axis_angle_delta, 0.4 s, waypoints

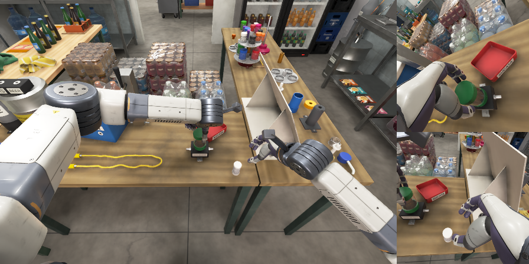R 530 -108 143, 9 49 -87, 98 -19 0, 46, tips 15 16 124, 24 77 125, 6 77 125, -10 40 66, -21 39 60. L 609 88 123, -1 1 -100, -85 -53 0, 61, tips 15 -9 124, 24 -85 125, 6 -85 126, -10 -41 64, -21 -39 59. Base. Head 10 48. Camera 128 13 661, 67 11 -74, 17 -99 0

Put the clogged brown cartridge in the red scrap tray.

right position: 0.0 0.0 0.0; rotation: -0.95 0.16 -0.25 0.1; gripper: 4.5; thumb: 0.0 0.0 0.0; middle: 0.0 0.0 0.0; ring: 0.0 0.0 0.0; little: 0.1 0.0 0.1
left position: 0.0 0.0 -0.1; rotation: -0.01 0.00 -1.00 47.8; gripper: 6.1; thumb: 0.0 0.0 0.0; index: 0.0 0.0 0.0; ring: 0.0 0.1 0.2; little: 0.0 0.0 0.1
base: 0.0 0.0 0.0
